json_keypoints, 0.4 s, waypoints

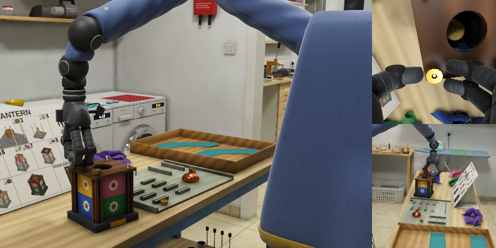R 710 175 156, 0 1 -100, -94 35 0, 29, tips 0 -26 159, 15 25 160, -15 25 160. Camera -242 975 506, 58 -79 -19, -80 -59 2
{"arm": {"points": [709.7, 174.8, 276.0, 732.4, 167.1, 156.0, 686.7, 183.9, 156.1], "thumb": [0.0, -26.1, 158.7], "index": [15.2, 25.0, 159.9], "middle": [-15.2, 25.2, 160.3]}}

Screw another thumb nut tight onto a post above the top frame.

{"arm": {"points": [709.5, 176.1, 275.7, 731.3, 188.9, 155.9, 688.8, 165.0, 155.5], "thumb": [0.0, -26.0, 158.7], "index": [15.2, 25.1, 159.9], "middle": [-15.2, 25.0, 160.2]}}
